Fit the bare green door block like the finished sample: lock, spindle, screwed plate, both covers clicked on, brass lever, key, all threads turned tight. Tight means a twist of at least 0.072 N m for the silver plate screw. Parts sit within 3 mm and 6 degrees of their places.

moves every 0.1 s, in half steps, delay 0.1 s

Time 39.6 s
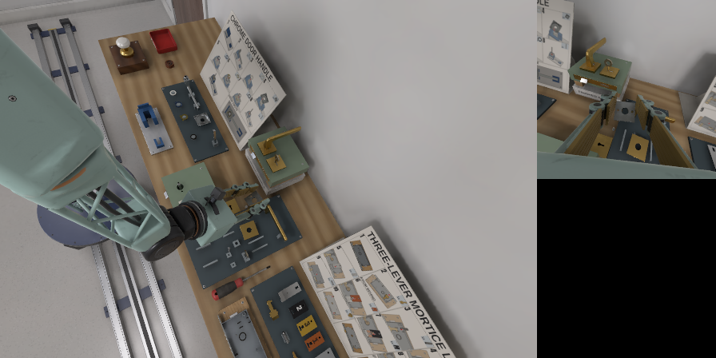C567 R508689309567559545557497418047e437524282

R379488528500508504500
R379490526498510505500
R378494524496510509500
R379498526495508512500
R380508529496506513500
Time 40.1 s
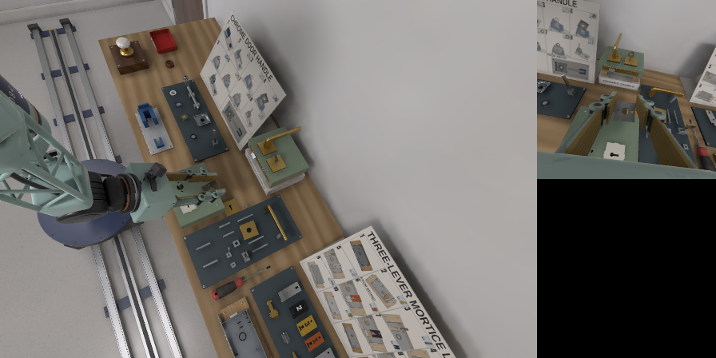C567 R475686316570563534547495412047e430516278

R389520529498504514500
R418540528503502514500
R451550523504500512500
R479538515504498507500
hold
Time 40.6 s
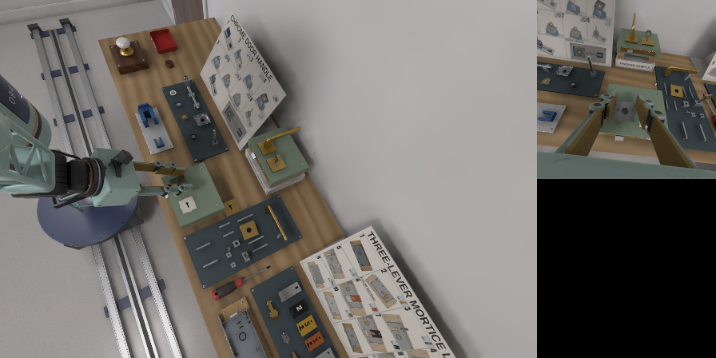C567 R452694323565570530543499410047e430523273

hold
hold
hold
hold
R500512500
